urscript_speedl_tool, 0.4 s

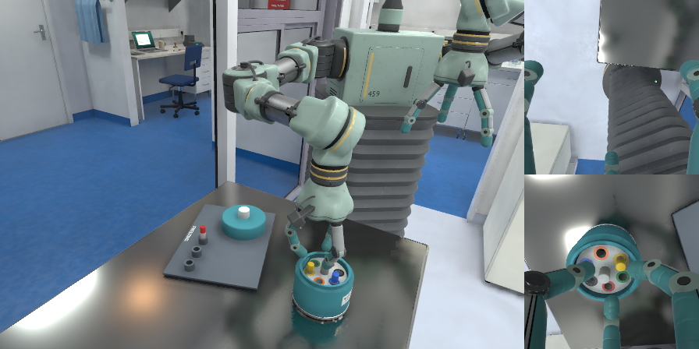R 123 401 492, 3 100 -2, -36 3 93, 40, tips 0 -28 146, 24 14 147, -24 14 146. L 383 209 667, 0 100 0, -99 0 -12, 142, tips 0 82 147, 71 -41 147, -71 -41 147. Base. Camera 517, 2 45 89, 100 -5 0

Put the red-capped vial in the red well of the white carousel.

speedl(in_tool([0.135, 0.186, -0.016, 0.00, 0.01, 0.00]), a=5) # right
rq_move(182) # right
set_thumb([0.000, 0.000, 0.000]) # right
set_index([0.000, 0.000, 0.000]) # right
set_middle([0.000, 0.000, 0.000]) # right
speedl(in_tool([-0.001, 0.002, 0.000, 0.00, 0.00, 0.00]), a=5) # left
rq_move(0) # left
set_thumb([0.000, 0.000, 0.000]) # left
set_index([0.000, 0.000, 0.000]) # left
set_middle([0.000, 0.000, 0.000]) # left
set_base([0.000, 0.000, 0.000])
